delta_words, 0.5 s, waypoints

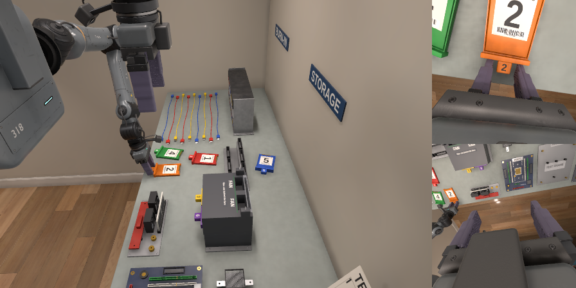R -126 209 467, 0 100 0, 2 0 -100, 94. L -324 787 939, 21 98 0, 2 0 -100, 40. Base. Camera 806, -2 58 82, 100 4 0

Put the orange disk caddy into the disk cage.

R right 0 L down 1 tipaway 0 close 29 B500500500
